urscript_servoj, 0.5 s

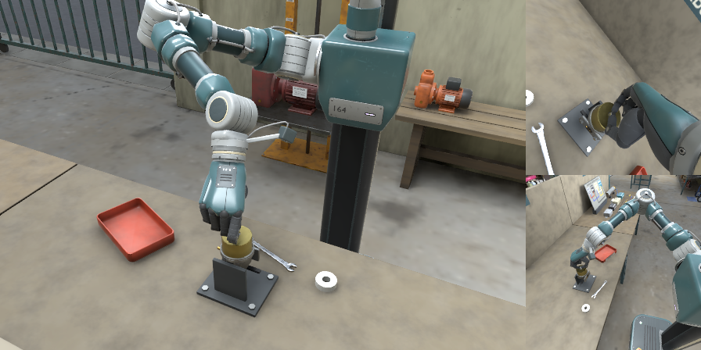R joints 120 44 -121 108 -104 49 -125, 576 -99 137, 0 0 -100, 96 28 0, 1, tips 18 35 106, 18 57 109, 7 45 62, -10 43 56, -22 42 51. Torso joints 575. Camera 1126 169 686, -77 -30 -56, -37 93 1
servoj([2.0861, 0.7653, -2.1196, 1.8923, -1.8143, 0.8548, -2.1778])
rq_move(253)
set_thumb([0.018, 0.035, 0.106])
set_index([0.018, 0.057, 0.109])
set_middle([0.007, 0.045, 0.062])
set_ring([-0.010, 0.043, 0.056])
set_little([-0.022, 0.042, 0.051])
set_torso([0.575])

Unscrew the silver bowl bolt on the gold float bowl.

servoj([2.0828, 0.7838, -2.1126, 1.8796, -1.7567, 0.8165, -2.3039])
rq_move(255)
set_thumb([0.019, 0.049, 0.098])
set_index([0.022, 0.042, 0.098])
set_middle([0.007, 0.044, 0.063])
set_little([-0.021, 0.041, 0.052])
